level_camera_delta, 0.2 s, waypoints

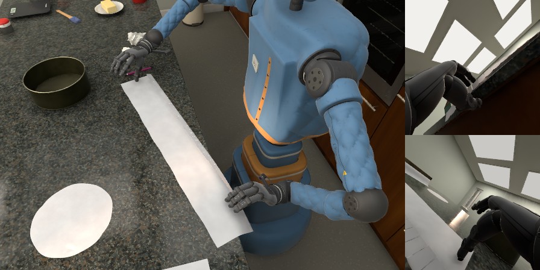R -306 739 994, -37 68 -63, -35 -73 -59, 96, tips 17 -14 120, 29 106 123, 6 107 125, -18 107 121. L 81 800 446, -86 20 -47, 18 98 10, 43, tips 17 -18 124, 26 -76 125, 6 -77 125, -15 -76 121. Camera 794, -1 74 67, 100 1 0

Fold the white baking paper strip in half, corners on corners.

R500503501500500500500t499497498r500500500 L500500500500500500497t500498500i500502500m500502500r500503500
